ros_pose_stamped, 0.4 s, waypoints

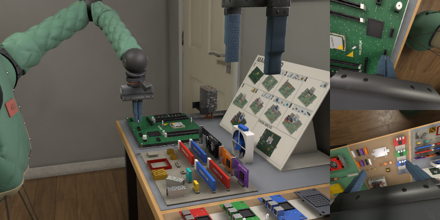R 577 -591 362, 0 0 -100, 0 100 0, 110. L 539 143 57, 1 0 -100, -100 0 -1, 2. Base. Camera 324 -1054 435, 25 93 -28, 97 -26 -2
right_pose: {position: {x: 0.5768, y: -0.5913, z: 0.3616}, orientation: {x: 0.000, y: -1.000, z: -0.001, w: 0.001}}
right_gripper: {position: 0.1100}
left_pose: {position: {x: 0.5394, y: 0.1427, z: 0.0567}, orientation: {x: -0.706, y: 0.708, z: -0.003, w: 0.001}}
left_gripper: {position: 0.0018}
base: {forward: 0.0000, left: 0.0000, turn_left: 0.000}

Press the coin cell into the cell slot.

right_pose: {position: {x: 0.5762, y: -0.5907, z: 0.3623}, orientation: {x: 0.000, y: -1.000, z: 0.000, w: 0.000}}
left_pose: {position: {x: 0.5395, y: 0.1419, z: 0.0512}, orientation: {x: -0.706, y: 0.708, z: -0.004, w: 0.001}}
left_gripper: {position: 0.0002}
base: {forward: -0.0007, left: 0.0001, turn_left: 0.000}
